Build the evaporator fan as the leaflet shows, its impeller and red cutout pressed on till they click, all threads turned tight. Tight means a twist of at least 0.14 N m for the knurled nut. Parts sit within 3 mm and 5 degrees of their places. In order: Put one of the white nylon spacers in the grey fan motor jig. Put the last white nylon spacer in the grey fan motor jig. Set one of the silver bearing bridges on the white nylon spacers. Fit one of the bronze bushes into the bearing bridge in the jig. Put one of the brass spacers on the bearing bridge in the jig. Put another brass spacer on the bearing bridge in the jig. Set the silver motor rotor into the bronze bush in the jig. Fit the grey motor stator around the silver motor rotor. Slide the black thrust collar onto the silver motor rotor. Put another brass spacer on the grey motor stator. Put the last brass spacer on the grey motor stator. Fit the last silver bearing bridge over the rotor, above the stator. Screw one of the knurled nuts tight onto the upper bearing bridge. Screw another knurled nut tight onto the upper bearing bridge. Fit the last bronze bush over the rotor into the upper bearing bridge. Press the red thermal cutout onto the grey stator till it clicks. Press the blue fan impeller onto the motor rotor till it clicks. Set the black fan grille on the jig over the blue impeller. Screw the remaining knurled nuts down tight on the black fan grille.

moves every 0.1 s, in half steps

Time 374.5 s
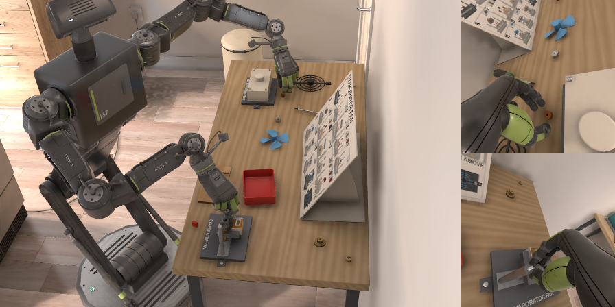C541 R477808549500600500570500429002t521541623i523553623m506563625r490542556l478542551e392774530 L528821716499600499463500593028t515475624i523432625m506432625r490460566l478461560e452746744

Rt493492501i500503500m500504500
Rt494491500i500505500m500506500
Rt496489500i501511501m500507500r500498503l500500503
Rt499491500i501514502m500507500r500498506l501497505
Rt500495501i500513502m500506501r500499505l501498506
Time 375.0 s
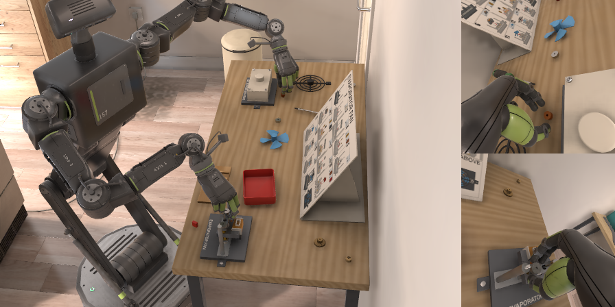C541 R476808548500600500569500428022t514529623i524562624m506570625r490541558l478542552e391774530 L528821716499600499463500593028t515475624i523432625m506432625r490460566l478461560e452746744

Ri500505501r500500503l500499503
R499498501i500500501m500503501r500500502l500500503
Ri500497500r500500502
Rm500496500r500500502
Rm500493500r500500502l500500501
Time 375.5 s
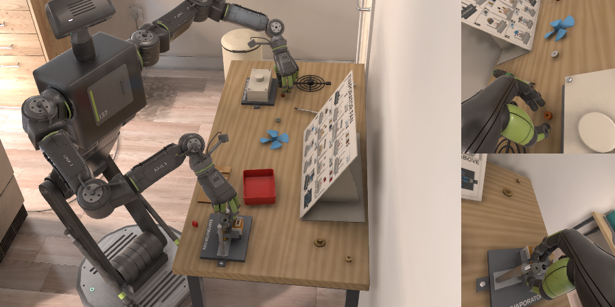C541 R476808548500600500569500427030t514526624i524568625m506575626r490540563l478540558e391774530 L528821716499600499463500593028t515475624i523432625m506432625r490460566l478461560e452746744

Rr500500502l500500501 L497498500
Rr500500502 L497512497500500497500
Rm500496499 L498524496
Rm500495499 L498524496
L499516499
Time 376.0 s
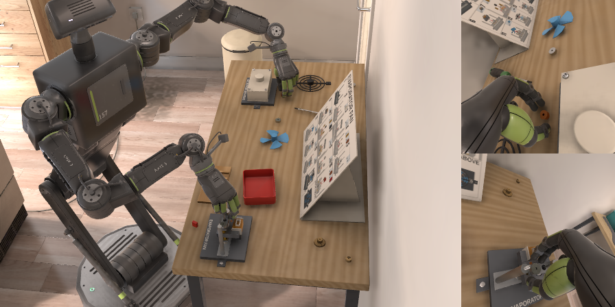C541 R477808548500600500569500428028t514526624i524568625m507571626r490540566l478540559e391774530 L528826715500600499463501593028t515475624i523432625m506432625r490460566l478461560e454747743

Rm499494498 L497506500
hold
Rm499494498
Lt500496500i500505500m500504500
Rm499493498
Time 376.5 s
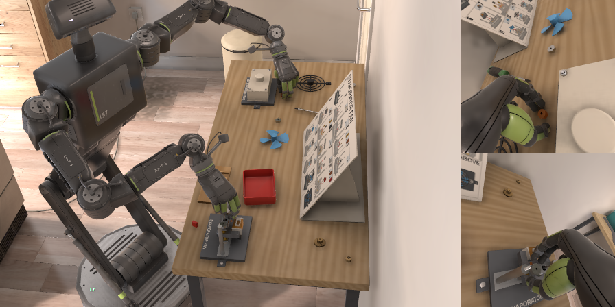C541 R477808548500600500569500428028t515526624i524568625m506570626r490540566l478540559e391774530 L528827716500600500463501593025t515473624i523434625m506434625r490460566l478461560e454747743

Lt500496500i500505500m500504500
Rm499492497 Lt500496500i500505500m500504500
Li500505500m500504500
Lt500497500i500505500m500504500
Rm500491497 Lt499496500i500505500m500504500
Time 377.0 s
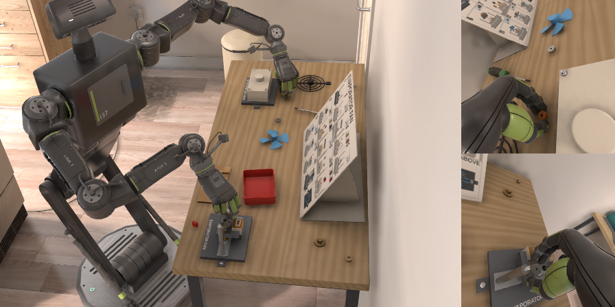C541 R477808548500600500569500428028t515526624i524568625m506570626r490540566l478540559e391774530 L529827715500600499463501593013t515469624i523441626m506440625r490460566l478461560e454747743

Li500505500m500504500
Rm499491496 Lt500501500i500500499m500504500
Rm499491496 Li500500499m500505500
Rm499490496 Lm500505500
Lm500505500
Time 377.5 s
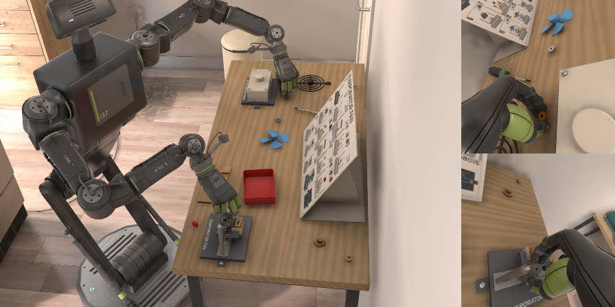C541 R477808548500600500569500428028t515526624i524568625m506570626r490540566l478540559e391774530 L529827715500600499463501593011t515470624i524442625m506446625r490460566l478461560e454747743

Rm499490496 Lt500496500m500500499
Lt500491498i499503499m500501498r500499498l501499498
Rm499489496 Lt500493499i500502500m500500499r500500497
Lr500500497l501500497
Li499503499m500502499r500500497l500500497
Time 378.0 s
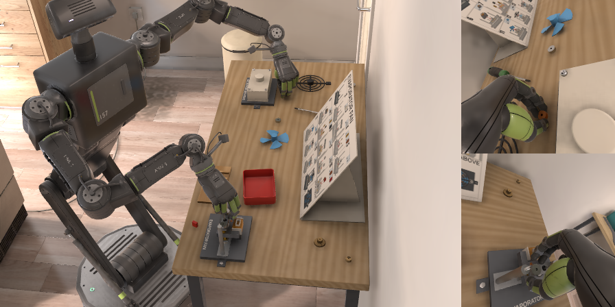C541 R477808548500600500569500428028t515526624i524568625m506569626r490540566l478540559e391774530 L529827715500600499463501593008t515467624i524442626m506445625r490460563l479461557e454747743

Rm499488496 Lt500495498i499504498m500503498r500500497
Lr500500497l500500498
Lt501492498i499505499m500504499r500500497l501499498
Rm499488495 Ll501499498
L494494497r500499498l500499498
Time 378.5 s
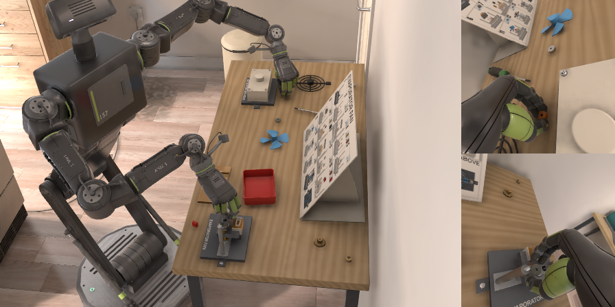C541 R477808548500600500569500428027t515526624i524568625m506569626r490540566l478540559e391774530 L529827715500600499463501593007t515467624i524443626m506446625r490460559l479460554e454747743

L493494496l500499498
Rm499487495 Lm500504498r500499498
L496496499t500491497
Li499505498r499499499l500499499
Rm499487494 Lr499499499
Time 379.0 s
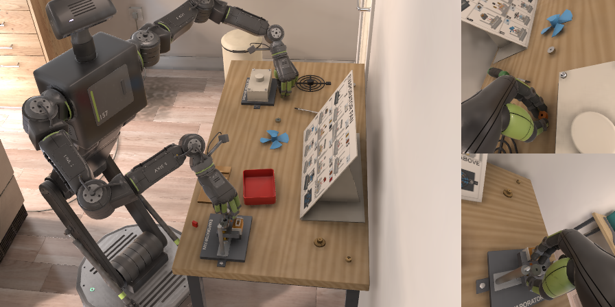C541 R477808548500600500569499428027t515526624i524568625m506569626r490540566l478540559e391774530 L528827715500600499463501593007t515467624i523443626m507447625r490459557l478458552e454747744

R493492502 L496492499
R493470502 L494470497r500499499
R492446500500500500500m499486494 L493452490
R486440498500492500500m500502501 L482450467500496500500t500490497i499506498r500499499
R480454495500484500500m501510504 L475460439500494500500
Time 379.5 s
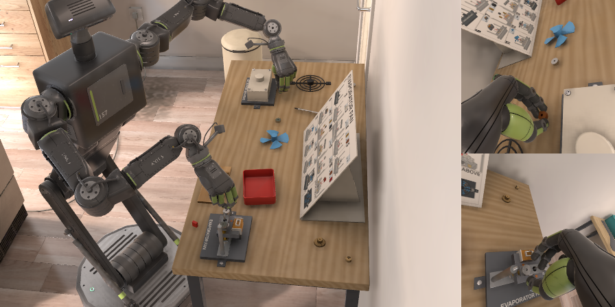C541 R475800548500600500571500430021t515526624i524568625m505557621r490540566l478540559e392770528 L526819712500600499462501593007t515467624i524443625m507447625r490458556l478458551e450745746

R474472490500474500500m501510504 L468470416500492500500
R468484487500466500500m501506503 L464476407500490500500m499505498e483498509
R464492489500464500500 L461478404500488500500e486496506
R461494492500462500500 L461476404499488501500
R461500492501462501500 L459478403499490501500
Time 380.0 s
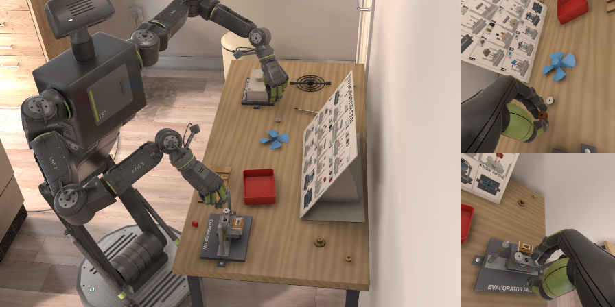C541 R466796545500600499590500457026t515526624i524568625m506568626r490540566l478540559e380769521 L516812685500600500453500588007t515467624i524443625m506447625r490457556l478458551e446743748

R463504490501462501500 L461478404497490500500
R463508490500462500500 L460478401499488499500
R463512490500462500500 L459478403500488500500
R463518490501464499500e445500482 L461478404499488501500
R463520490501464499500 L462478405499488501500
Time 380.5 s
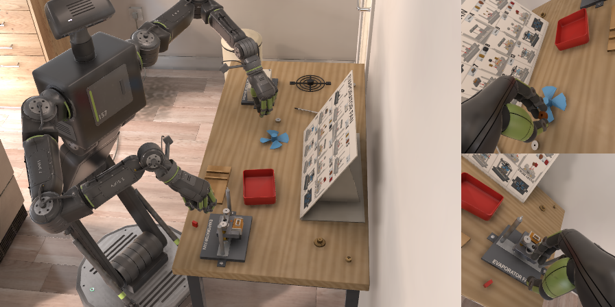C541 R458799543500600500599500487026t515526624i524568625m507568626r490540566l478540559e366770515 L507808662500600500445500584007t515467624i524443625m506447625r490457556l478458551e452743744

R460526490500462500500 L461478404500488500500
R461530489500462500500 L462478403500488500500
R461536489500462500500 L466476401500488500500
R464538489500462500500 L472476401500488500500
R463544490501462501500 L477476400500484500500
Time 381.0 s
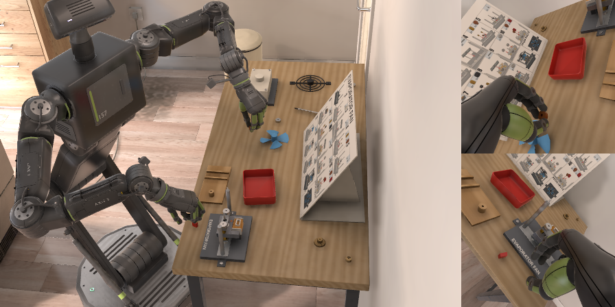C541 R448809540500600500597500526026t515526624i524568625m507568626r490540566l478540559e353772514 L497802633500600500436500577007t515467624i524443625m506447625r490457556l478458551e469750731

R463546490500464500500 L486474400499480499500e575522401
R466544490500466500500 L491474397499480499500e570514391
R468540490500468500500 L496474398500480500500e563506381
R476530494500476500500 L496474398499480501500e552504379
R481520497500484500500 L493476398500480500500
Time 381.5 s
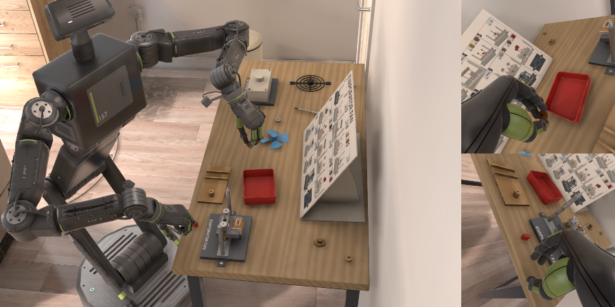C541 R440820538500600500586500551026t515526624i524568625m507568626r490540566l478540559e346775514 L495795605499600500423500563007t515467624i524443625m506447625r490457556l478458551e486754701

R490506499 L494472400500480500500
R496502502500496500500 L496474398500478500500
L496474398499478499500
L494476400499480499500
L490478401499480499500
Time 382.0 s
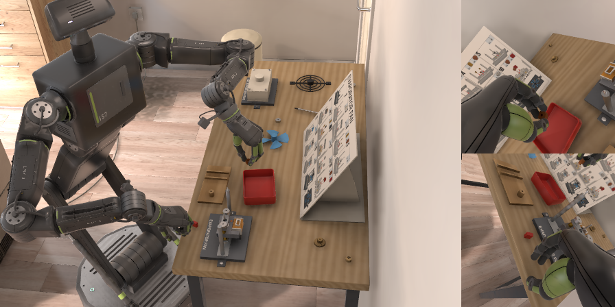C541 R439821538500600500584500554026t515526624i524568625m507568626r490540566l478540559e345775514 L494790580499600500413499549007t515467624i524443625m506447625r490457556l478458551e490753667

L483484400499480499500e477486381
L470494402499478499500e467486382
L459502408499476499500
L448512414500474500500
L444516419499476499500t499490498m500503499
